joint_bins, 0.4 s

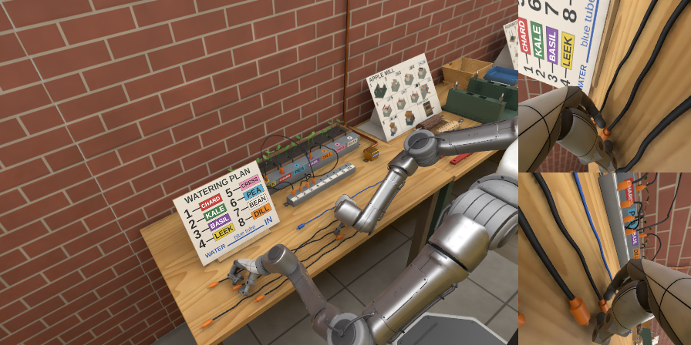R joints 75 -7 -107 68 51 -107 97, 559 77 6, -9 -67 -74, 98 -18 4, 11, tips 17 31 122, 18 71 124, 7 47 80, -11 43 71. L joints 3 55 -24 90 -5 -56 32, 560 649 7, -1 66 -75, -100 -6 -4, 12, tips 16 -31 122, 18 -70 123, 7 -47 80, -11 -44 71. Torso joints 763. Base. Camera -110 857 1003, 70 -38 -60, -55 -83 -12

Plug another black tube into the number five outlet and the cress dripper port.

128 127 128 126 128 129 127 12 129 131 128 129 124 128 128 128 128 128 128 128 128 128 128 127 128 129 128 10 129 123 128 129 132 128 128 128 128 128 128 128 128 128 128 128
